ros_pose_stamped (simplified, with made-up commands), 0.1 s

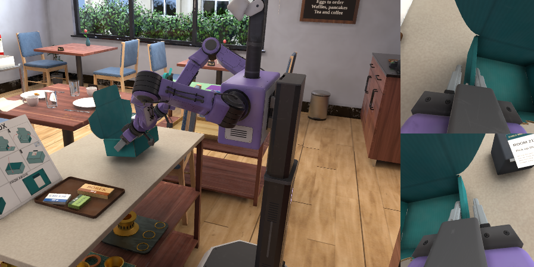R 604 -83 93, 67 2 -74, 1 -100 -2, 28. L 591 156 83, 68 -2 -74, 2 -100 5, 29. Base. Camera -261 1392 722, 33 -87 -36, -93 -37 3
right_pose: {position: {x: 0.6037, y: -0.0831, z: 0.0926}, orientation: {x: -0.932, y: 0.000, z: -0.361, w: 0.012}}
right_gripper: {position: 0.0284}
left_pose: {position: {x: 0.5909, y: 0.1562, z: 0.0826}, orientation: {x: 0.932, y: 0.020, z: 0.362, w: 0.019}}
left_gripper: {position: 0.0286}
base: {forward: 0.0000, left: 0.0000, turn_left: 0.000}

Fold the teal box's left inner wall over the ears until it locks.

right_pose: {position: {x: 0.6082, y: -0.0915, z: 0.0749}, orientation: {x: -0.907, y: -0.002, z: -0.422, w: 0.008}}
right_gripper: {position: 0.0259}
left_pose: {position: {x: 0.5971, y: 0.1562, z: 0.0619}, orientation: {x: 0.907, y: 0.019, z: 0.420, w: 0.031}}
left_gripper: {position: 0.0262}
base: {forward: -0.0001, left: 0.0000, turn_left: 0.000}
